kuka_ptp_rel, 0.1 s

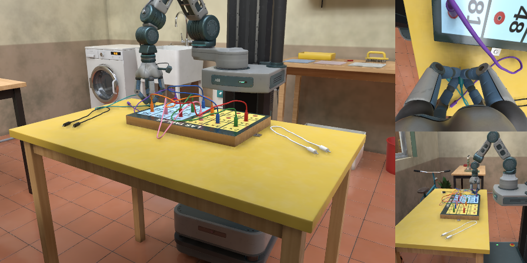R joints 105 -86 27 127 0 26 26, 308 -261 39, 0 0 -100, 71 -71 0, 11, tips 0 -13 154, 8 0 152, 0 17 156, -18 0 156. Torso joints 573. Base. Camera 1447 556 349, -84 -44 -31, -46 89 -1

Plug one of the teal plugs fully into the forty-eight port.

PTP_REL {A1 0.01, A2 0.00, A3 -0.08, A4 0.02, A5 0.00, A6 0.06, A7 -0.02}
GRIP(0.4)
